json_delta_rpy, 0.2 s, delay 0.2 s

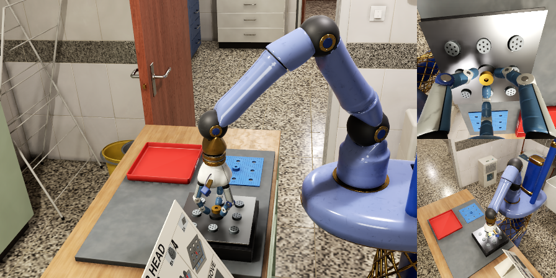R 463 199 103, 1 0 -100, 81 -58 0, 34, tips 0 -25 147, 21 12 147, -21 12 146. Base. Camera 287 1148 841, 17 -86 -48, -98 -17 -5

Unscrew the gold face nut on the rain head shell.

{"arm": {"rotation": {"roll": 0.1, "pitch": 0.3, "yaw": -25.5}}}
